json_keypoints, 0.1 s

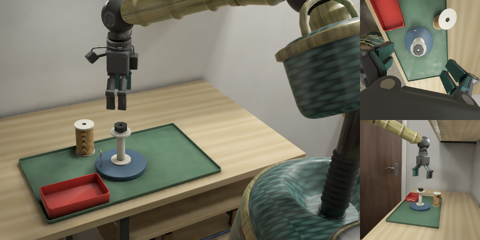R 688 232 226, 0 0 -100, 95 -30 0, 112. Camera -429 436 805, 82 -28 -49, -29 -95 6
{"arm": {"points": [688.2, 232.4, 346.1, 625.3, 252.1, 226.1, 751.2, 212.9, 226.1]}}

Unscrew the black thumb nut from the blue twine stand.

{"arm": {"points": [687.0, 231.8, 339.4, 634.4, 249.3, 219.4, 739.7, 214.4, 219.4]}}
